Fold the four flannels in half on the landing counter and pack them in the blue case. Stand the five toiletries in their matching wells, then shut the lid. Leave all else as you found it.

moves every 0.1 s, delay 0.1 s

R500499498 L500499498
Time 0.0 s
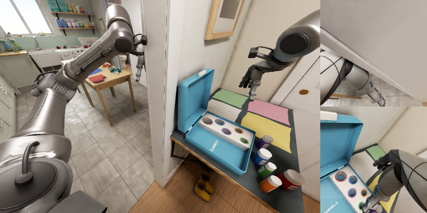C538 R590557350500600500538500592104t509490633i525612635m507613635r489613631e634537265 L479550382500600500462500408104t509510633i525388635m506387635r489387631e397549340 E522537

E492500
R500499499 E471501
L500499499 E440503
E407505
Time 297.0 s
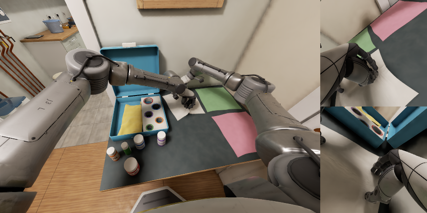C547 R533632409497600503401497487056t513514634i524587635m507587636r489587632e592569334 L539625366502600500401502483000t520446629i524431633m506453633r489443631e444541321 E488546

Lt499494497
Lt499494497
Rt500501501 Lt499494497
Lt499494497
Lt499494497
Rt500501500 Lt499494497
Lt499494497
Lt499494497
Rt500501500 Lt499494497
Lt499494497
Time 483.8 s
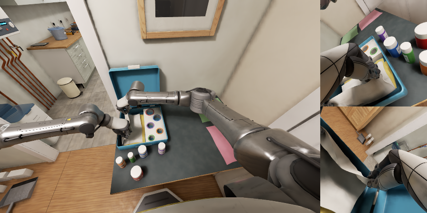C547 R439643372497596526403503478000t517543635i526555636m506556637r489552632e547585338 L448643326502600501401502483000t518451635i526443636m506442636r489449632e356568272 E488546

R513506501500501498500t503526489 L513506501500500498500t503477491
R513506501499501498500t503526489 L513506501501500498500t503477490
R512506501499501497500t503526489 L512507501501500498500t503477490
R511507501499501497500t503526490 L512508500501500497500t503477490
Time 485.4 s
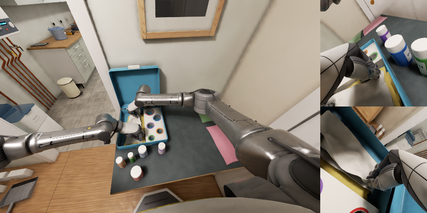C547 R456656375514597521404518480000t517543635i526555636m506556637r489552632e551586337 L464656329518598503403518483000t518451635i526443636m506443636r489449632e363584275 E488546

Rt503526490 Lt502477490
Rt503526490 Lt502477490
R500498499t503526489 L500497499500500501500t502477491
R498495498501500501500t503526489 L498495498500500502500t502477491
R496492498501500503500t503526489 L497493498500501502500t502477491
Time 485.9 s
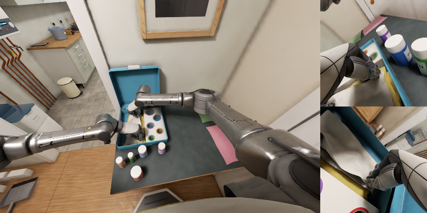C547 R455656375514597521404518480000t517543636i526555636m506556637r489552632e551586337 L464656329517598503403518483000t518451635i526443636m506442636r489449632e363584276 E488546

R494491498501500503500t503526490 L495491498499501503500t502477490
R493490498501499504500t503526490 L493489498499500504500t502477491
R491488497502499505500t503526490 L492488498499500504500t502477491
R490488496502499505500t503526489 L491488497499500505500t502477491
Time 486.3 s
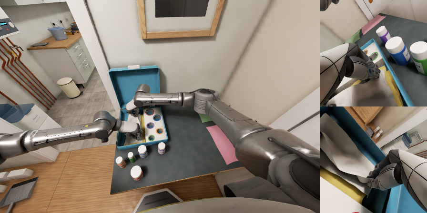C547 R452652374509597522403514479000t517543636i526555636m506556637r489552632e551586338 L461652328513599502402513484000t518450635i526443636m506442636r489449632e362580276 E488546

R489488496502499504500t503526489 L491488497499500505500t502477491
R489489497501499504500t503526489 L490488497499500504500t502477491
R489489497501499503500t503526490 L489488497499500503500t502478491
R489488497501500503500t503526490 L489489497499500503500t502478490
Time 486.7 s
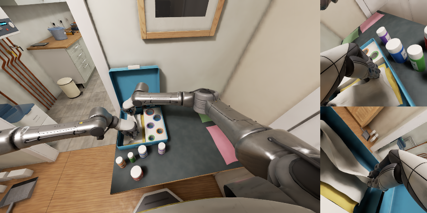C547 R447648374503597525403508478000t517543635i526555636m506556637r489552632e551586338 L456647327507600501402507484000t518450635i526442636m506442637r489449632e360574275 E488546

R488488496501500503500t503526490 L488489497500500503500t502478490
R487489496501499503500t503526489 L488490497500500503500t502477491
R487490496501499503500t503526489e490495501 L487491497t502477491
R487492497501500503500t503526489 L487493497499500502500t502477491
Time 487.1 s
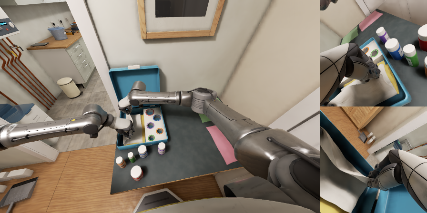C547 R441643372498597526403505478000t517543636i526555636m506556637r489552632e548585338 L450643326502600501401502483000t518451635i526443636m506442636r489449632e357569273 E488546

R487494497501500502500t503526490 L487494496499500502500t502477491
R485495496t503526490 L485495496t502477491
R483495495t503526490 L483495496500500501500t502478491
R485497496t503526489 L485497496t502478491e495491493
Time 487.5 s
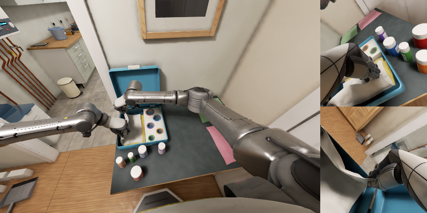C547 R434641371496596527403502477000t517543636i526555636m506556637r489552632e543584338 L443641325500600500401500483000t518450635i526442636m506442637r489449632e354565269 E488546

R489499497t503526489 L489499497t502478490e497493496
R495504498t503526489 L495504498t502478491
R500509499t503526490 L500510499t502477491
R508509500t503526490 L507510500t502477491
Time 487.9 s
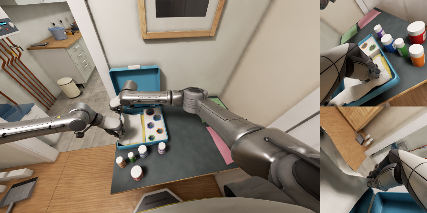C547 R429641371496596527403502477000t517543635i526555636m506556637r489552632e538584337 L438641324500600500401500483000t518451635i526443636m506442636r489449632e352562267 E488546

R515505501t503526490 L514505502t502477491
R518503502t503526489 L518503502t502478491
R519503502t503526489 L519503502t502478491
R518504502500500499500t503526489 L518504502501500499500t502478491
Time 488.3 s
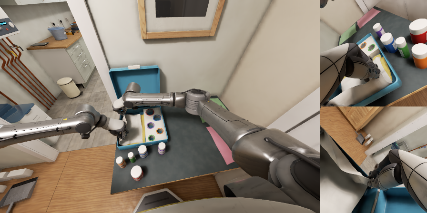C547 R433644371496596527403502477000t517543636i526555636m506556637r489552632e542586337 L443644325500600499401500483000t518450635i526442636m506442637r489449632e355566270 E488546

R515505501499500497500t503526490 L516506501501500498500t502478491
R514507501499501497500t503526490 L515507501501500497500t502478491
R514508502499501497500t503526490 L514508501501500497500t502478491
R514509501499501497500t503526489 L514509501501500497500t502477491
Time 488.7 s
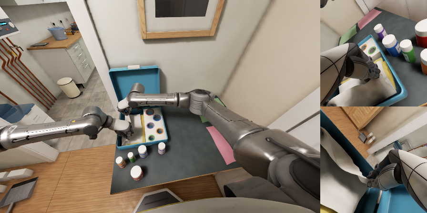C547 R440647372499596527403505478000t517543636i526555636m506556637r489552632e547587337 L449647326502600500401502483000t518450635i526443636m506442637r489449632e357571273 E488546

R514509501499501496500t503526489 L513510501501500497500t502477491
R513510501498501495500t503526489 L513510501501500496500t502477491
R512510502498501494500t503526490 L512510501501500495500t502477491
R510510501498501495500t503526490 L510510500501500494500t502477491
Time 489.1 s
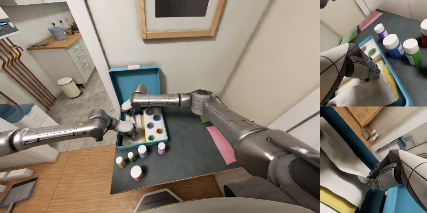C547 R446652373505597524403510479000t517543635i526555636m506556637r489552632e548587337 L455651327508600501402508484000t518450635i526442636m506442637r489449632e360577274 E488546

R508509500498501495500t503526490 L508510500501500495500t502477491
R506507500499501496500t503526489 L506508500501500496500t502477490
R504504500499501497500t503526489 L504505499501500497500t502477490
R502502499t503526489 L503502499t502477490
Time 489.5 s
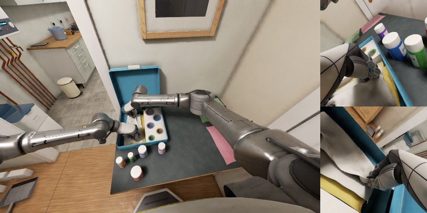C547 R449656374512597522403517480000t517543636i526555636m506556637r489552632e547587337 L459656328515599502403515484000t518450635i526443636m506442637r489449632e361581274 E488546

R501500499500500499500t503526490 Lt502477491
Rt503526490 Lt502477491
Rt503526490 Lt502477491
Rt503526489 Lt502477490
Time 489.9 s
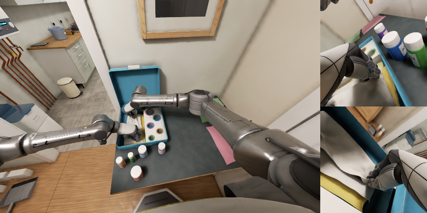C547 R450657374514597521404519480000t517543636i526555636m506556637r489552632e545587337 L459657328517599503403517484000t518450635i526443636m506442636r489449632e361582274 E488546

Rt503526489 Lt502477490
R502499499t503526489 L502499499t502477491
R504498499t503526490 L504498499t502477491
R505498500t503526490 L505498499t502477491
R504498500t503526490 L504498500t502477490
Rt503526489 Lt502477490
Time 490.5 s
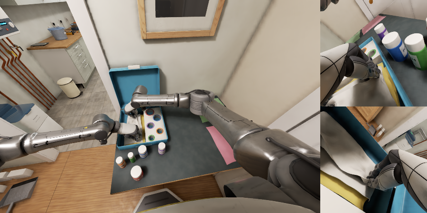C547 R451657374514597521404519480000t517543636i526555636m506556637r489552632e546587337 L460656328516599503403517484000t518450635i526443636m506442636r489449632e362582274 E488546

Rt503526489 Lt502477491
Rt503526489 Lt502477491
Rt503526490 Lt502477491
Rt503525490 L502499499t502478491
R503498499t502516493i497492497m500497497r500505500 L503499499t501488494i498508496m501503497r500495500
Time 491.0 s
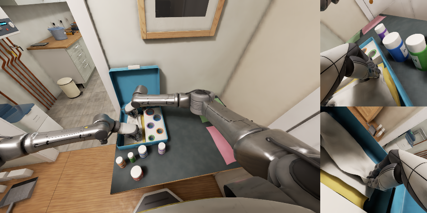C547 R451657374514597521404519480000t517543635i526555636m506556637r489552632e547587337 L460656328517599503403517484000t518450635i526443636m506442636r489449632e362582274 E488546

R504498499t499499497i499506499m500509498r500513501 L504499499t498506499i500493500m501493499r500485500
R505498500t498487499i500516501m500515500r500517501 L505498499t497520500i500487500m501486499r500482500
R505498500t497484500i500517499m500516500r500511499 L505498500t497521500i499485500m500486500r500488500
R505498500i499512499m500509500r500509499 L505498500i499490499m500491500r500491500
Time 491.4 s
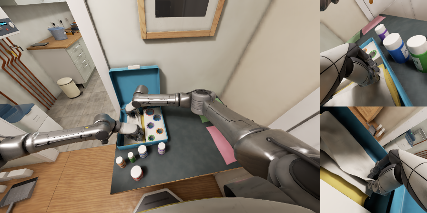C547 R452656375514597521404519480014t516537634i526566636m506567636r489566632e548586337 L461656328517599503403517484013t516462635i526433636m507432635r489433631e362583275 E488546

R505498499t499495500i499504499 L505498500t499505499i499496499m500497500
R504498499r500504500 L505498499t500501500r500497500
R504499500 L504499499m500501500
R505499500 L504499499
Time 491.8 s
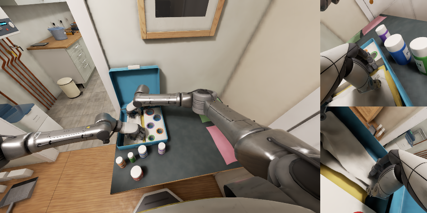C547 R454656375514597521404518480029t515528634i525573635m506573635r489573631e549586337 L463656328516599503403517484029t515472634i524427635m507427635r489427631e363583275 E488546

R504498499 L504498500
R503498499
L502499499
hold
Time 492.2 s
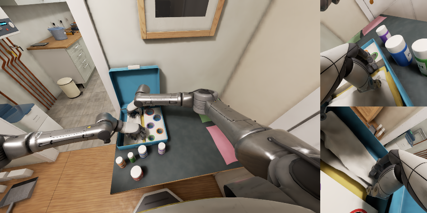C547 R455656375514597521404518480029t515528634i525573635m506573635r489573631e550586337 L464655329517599503403517484028t515472634i524427635m507427635r489427631e363584276 E488546

hold
R502496499500500501500 L503497500
R504493499499500502500 L504494500500500502500
R507490500498500504500 L506490500499500503500
R509488500498500505500e512495502 L508488500499500504500e505492512
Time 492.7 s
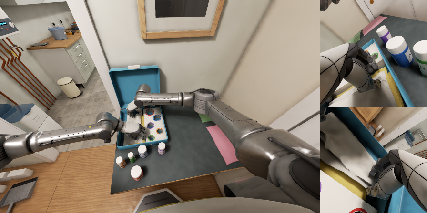C547 R455654375513597520404517480029t515528634i525573635m506573635r489573631e552586338 L465654329515599503403516484028t515472634i524427635m507427635r489427631e364583277 E488546

R510485500498500504500 L509485501500500505500
R511483500498501504500 L509483501499500504500
R511482499498501504500 L508482500499500504500
R510482500498500504500 L506483499499500504500
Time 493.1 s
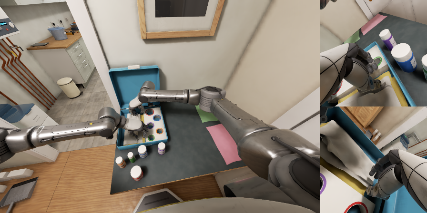C547 R459648375506598517402510480029t515528634i525573635m506573635r489573631e559583338 L467648330509600501402510484028t515472634i524427635m507427635r489427631e366580281 E488546

R511483500498500503500 L506483500500500503500
R512484500498501503500 L505484500500500503500
R513485499 L505484500
R513485500500501502500 L505485499499500502500
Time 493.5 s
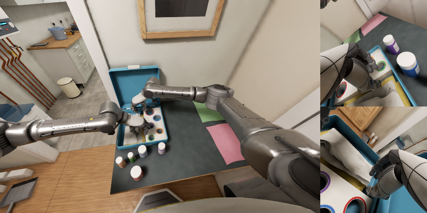C547 R463641375501599515402504481029t515528634i525573635m506573635r489573631e566581338 L469641330504600501401504484028t515472634i524427635m507427635r489427631e367576285 E488546

R513486500500501502500 L505486499
R515487500499501501500 L505487499500500501500
R514488500499501501500 L504489500500500501500
R512490500500501501500 L503490500500500502500
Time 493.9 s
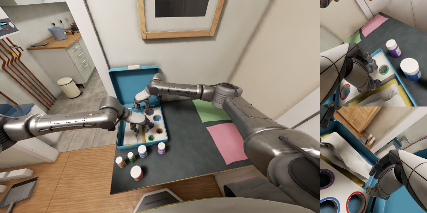C547 R469635376499599514402502482029t515528634i525573635m506573635r489573631e572579338 L471635330502600500401502484028t515472634i524427635m507427635r489427631e368572287 E488546

R510493499500501501500 L502493499
R507495499 L502495499
R504497499
hold
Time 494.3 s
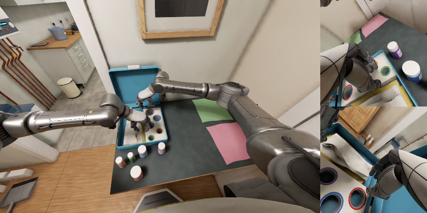C547 R473632376498599514401500484029t515528634i525573635m506573635r489573631e577577337 L472632330500600500401500484028t515472634i524427635m507427635r489427631e369570289 E488546

L500499499
hold
R500499499
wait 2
R499499499
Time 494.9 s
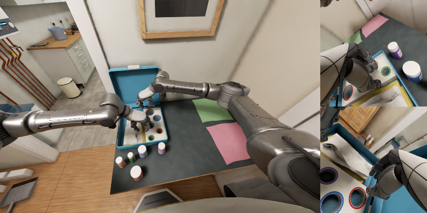C547 R473632376498599514401500483029t515528634i525573635m506573635r489573631e577577337 L472632330500600500401500484028t515472634i524427635m507427635r489427631e369570289 E488546

hold
hold
hold
B500500495
B498500482
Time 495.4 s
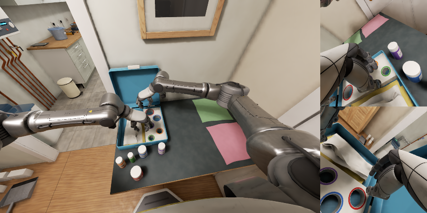C547 R473632376498599514401500483029t515528634i525573635m506573635r489573631e577577337 L472632330500600500401500484028t515472634i524427635m507427635r489427631e369570289 E488546

B496500464
B494500450
B494499443
B494499443
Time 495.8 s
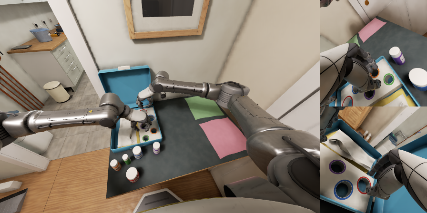C547 R473632376498599514401501484029t515528634i525573635m506573635r489573631e578577337 L472632330501600500401501484028t515472634i524427635m507428635r489427631e370570289 E488546

B495500450
B496500464
B498500482
hold
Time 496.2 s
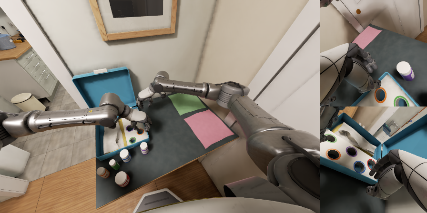C547 R472632376497599514401500483029t515528634i525573635m506573635r489573631e576577337 L471632330500600500401500484028t515472634i524427635m507427635r489427631e368570289 E488546

hold
hold
hold
hold
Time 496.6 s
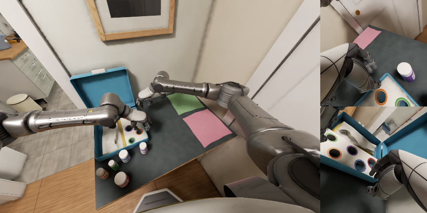C547 R473632376498599514401500483029t515528634i525573635m506573635r489573631e577577337 L472632330500600500401500484028t515472634i524427635m507427635r489427631e369570289 E488546

R504499500500499500500t500497500i500503500m500503500r500503500 L507499499500499500500t500503500i500498500m500497500r500497500
R508499502499497500500t499494500i500506500m500507500r500507500 L513499500500498500500t499506500i500494500m500493500r500494500
R513499504498495500500t499492500i500508500m500508500r500508500 L520500501500497500500t499508500i500492500m500491500r500492500
R518499505497494500500 L526500502501496499500m500494500
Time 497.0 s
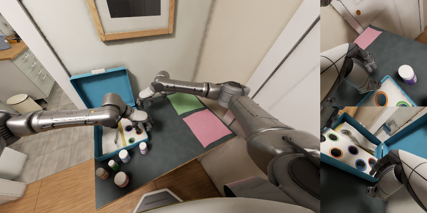C547 R474632377498599513402500481035t514525634i525576635m506576635r489577631e578577337 L475632330500600500402500482034t514474634i524424635m507424635r489424632e371571291 E488546

R522500505497493500500 L533500502501495499500
R524500505497492500500r500501500 L537499501501495499500
R525500504497491500500 L538500500501494499500
R525500503496491500500 L538500500501494498500
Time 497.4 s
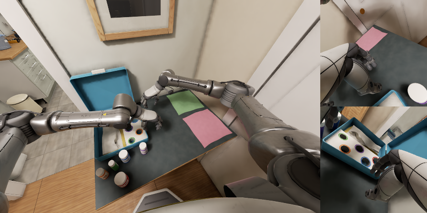C547 R483632379496600509404499471046t514520634i525582635m507582635r489582631e581576336 L488632332501600500403501475045t514480634i524418635m507418635r488418632e380578297 E488546

R525500502496491500500 L537500500501494498500
R524499501496491499500 L536501500501494499500
R524500500496491499500 L537501499501495499500
R524500500497491500500 L537500499501495498500
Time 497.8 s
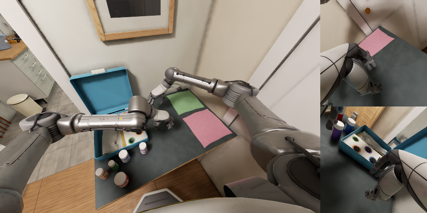C547 R494633380495600502409496458046t513520634i525582635m507582635r489582631e584576336 L504633332503600501406503466045t514480634i524418635m507418635r488418632e394587302 E488546

R524501499497492499500e501498500 L536501499501495499500
R523502497498494499500e503495501 L536501498501496499500
R524502495499495499500e509498497 L536502497
R526503492499497499500 L537503496
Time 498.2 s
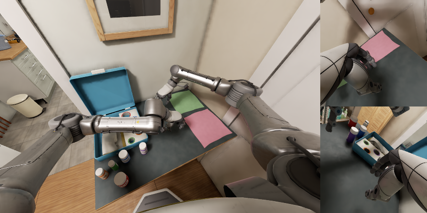C547 R504633380495600498415495447046t513520634i525582635m507582635r489582631e586574335 L521633332504600502408504460045t514480634i524418635m507418635r488418632e409593306 E488546

R527505489500497500500 L538505495
R527507487500497500500 L538507494
R527508485500498499500 L538508494
R527509484500498499500 L537509494
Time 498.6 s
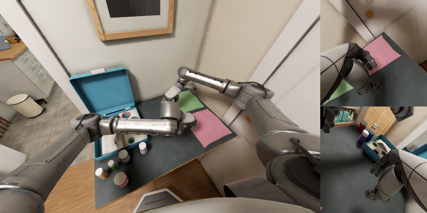C547 R516636376495600497418494443046t513520634i525582635m507582635r489582631e595575330 L538636331504600502409504460045t514480634i524418635m507418635r488418632e425596309 E488546

R527511484499497500500 L535511494e535504499
R526512484499497500500 L534513495
R524513485500497500500 L532513496e532501498
R522515485500497500500 L531514496e530491502
